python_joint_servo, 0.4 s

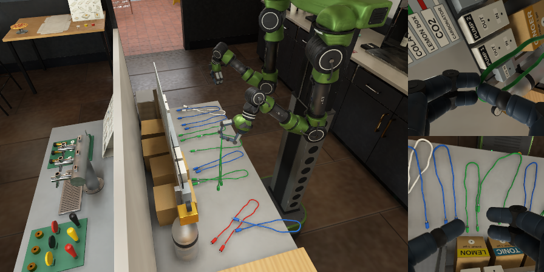R joints 38 -10 135 -18 -99 -145, 310 -417 351, 0 18 -98, -19 97 18, 23, tips 0 -21 129, 12 20 130, -12 20 131. L joints -15 -13 142 -24 -109 -19, 477 184 441, 86 -4 -51, -43 51 -75, 0, tips 0 10 128, 12 -4 130, -12 -5 130. Torso joints 816. Base. Camera 761 1021 1229, -18 -73 -66, -97 26 -2
right.servo_j([0.664, -0.183, 2.351, -0.313, -1.736, -2.531])
right.gripper.move(0.023)
right.move_thumb(0.000, -0.021, 0.129)
right.move_index(0.012, 0.020, 0.130)
right.move_middle(-0.012, 0.020, 0.131)
left.servo_j([-0.265, -0.229, 2.475, -0.421, -1.896, -0.326])
left.gripper.move(0.000)
left.move_thumb(0.000, 0.010, 0.128)
left.move_index(0.012, -0.004, 0.130)
left.move_middle(-0.012, -0.005, 0.130)
torso.move(0.816)
base.move(0.000, 0.000, 0.000)

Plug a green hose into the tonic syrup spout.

left.servo_j([-0.264, -0.226, 2.476, -0.420, -1.901, -0.328])
left.move_thumb(0.000, 0.003, 0.124)
left.move_index(0.012, 0.001, 0.127)
left.move_middle(-0.012, 0.000, 0.127)
